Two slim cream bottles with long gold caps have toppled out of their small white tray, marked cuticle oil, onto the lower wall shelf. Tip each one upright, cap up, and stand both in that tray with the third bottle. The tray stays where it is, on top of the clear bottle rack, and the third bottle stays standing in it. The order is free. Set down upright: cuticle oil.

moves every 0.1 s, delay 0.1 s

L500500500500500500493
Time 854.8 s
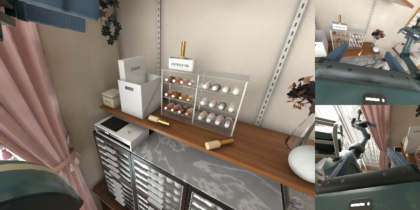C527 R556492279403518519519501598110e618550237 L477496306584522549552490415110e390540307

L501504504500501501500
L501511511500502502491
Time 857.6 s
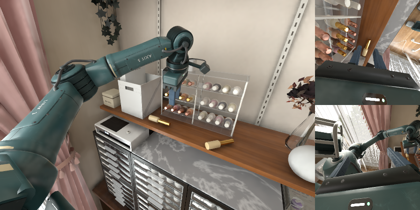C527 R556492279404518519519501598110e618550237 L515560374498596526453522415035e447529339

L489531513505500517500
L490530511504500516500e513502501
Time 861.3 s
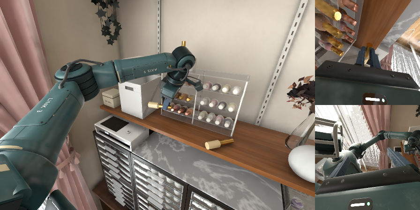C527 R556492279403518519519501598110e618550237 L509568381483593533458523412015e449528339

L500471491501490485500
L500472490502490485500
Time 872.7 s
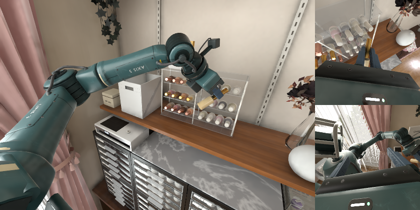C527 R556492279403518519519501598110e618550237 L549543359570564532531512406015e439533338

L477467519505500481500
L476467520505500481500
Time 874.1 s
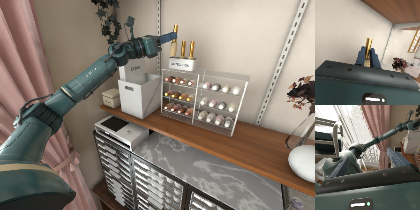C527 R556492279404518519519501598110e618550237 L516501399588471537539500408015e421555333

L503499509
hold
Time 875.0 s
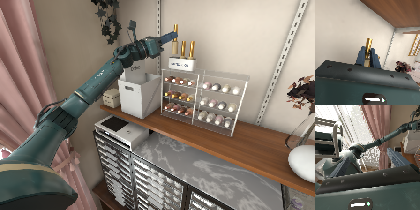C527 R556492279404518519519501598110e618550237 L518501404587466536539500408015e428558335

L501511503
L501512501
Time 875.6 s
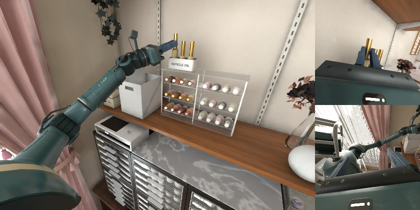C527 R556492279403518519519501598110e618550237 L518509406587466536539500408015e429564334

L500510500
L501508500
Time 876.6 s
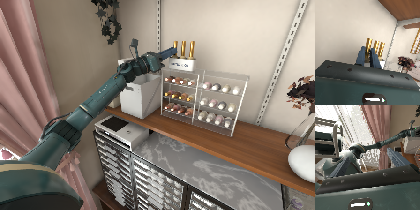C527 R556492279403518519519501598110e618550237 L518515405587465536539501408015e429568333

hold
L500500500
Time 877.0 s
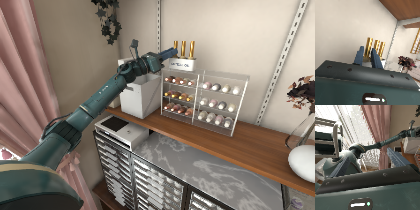C527 R556492279403518519519501598110e618550237 L519516405587465536539501408022e429569333

L490499496
L482499491
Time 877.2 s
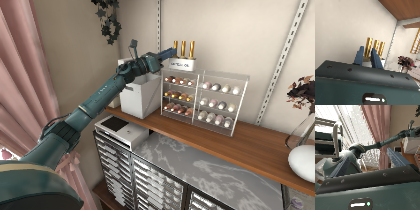C527 R556492279403518519519501598110e618550237 L517516405587465536539500408022e428569332

L474497483500500500540
L468495474500500500540
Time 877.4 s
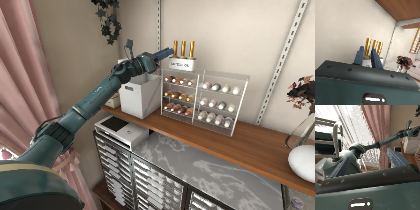C527 R556492279403518519519501598110e618550237 L512515402587465536539500408022e425569331

L470493470500500500540
L478493470500500500536
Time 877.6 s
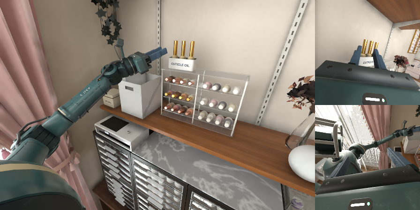C527 R556492279403518519519501598110e618550237 L505514396586466537539500408039e416568326

L486494475
L492495483
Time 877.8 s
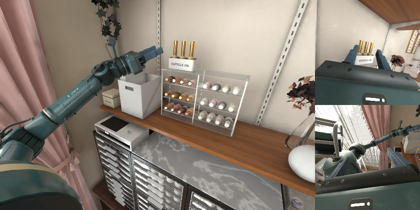C527 R556492279403518519519501598110e618550237 L501513390586466537539500408057e408566322

L496497491
L498499497
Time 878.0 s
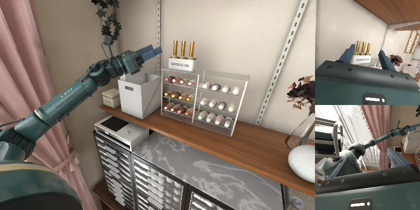C527 R556492279403518519519501598110e618550237 L499512387586466537539500408070e405565319

hold
hold
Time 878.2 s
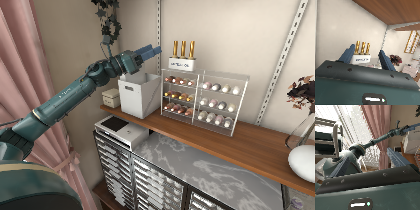C527 R556492279403518519519501598110e618550237 L499512386586466537539500408070e404565319

hold
hold
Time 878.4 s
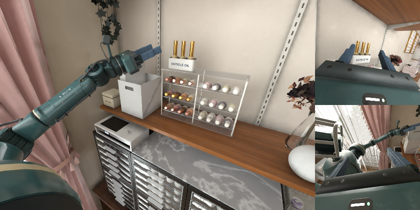C527 R556492279403518519519501598110e618550237 L499512386586466537539500408070e404565319

hold
hold
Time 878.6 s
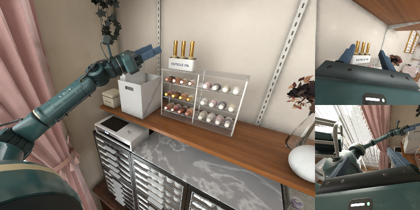C527 R556492279403518519519501598110e618550237 L499512386586466537539500408070e404565319

hold
hold
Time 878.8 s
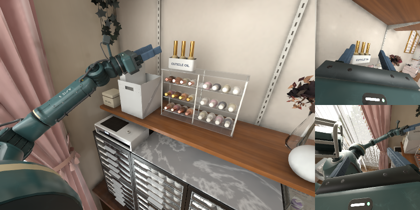C527 R556492279403518519519501598110e618550237 L499512386586466537539500408070e404565319

done
